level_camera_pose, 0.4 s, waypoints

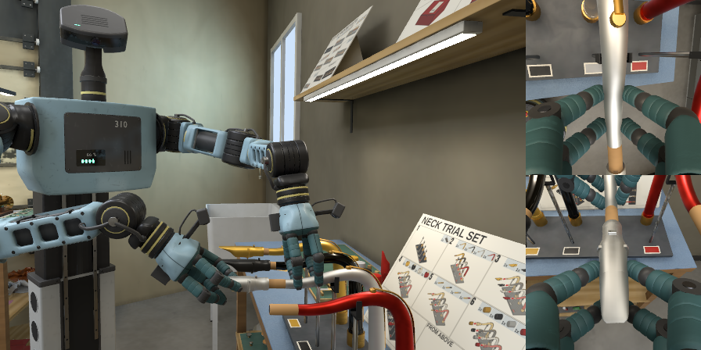R -58 249 670, 79 60 8, 10 -1 -99, 18, tips 19 -17 130, 19 17 130, -19 5 125, -19 -5 125. L 80 233 688, 16 96 -23, 8 -24 -97, 12, tips 19 14 130, 19 -14 131, -19 -13 130, -19 13 130. Base. Camera 427, 0 7 100, 100 -1 0
R486562417579560508510499401018t500500500i500500500m500500500r500500500 L520558422516596477508476403012t500500500i500500500m500500500r500500500 B500500500

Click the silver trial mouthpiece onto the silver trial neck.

R490562418579560508510499401003t499531483i499453459m500469475r500530475 L518558422515596477508476403000t500469481i500545464m500542466r500458466
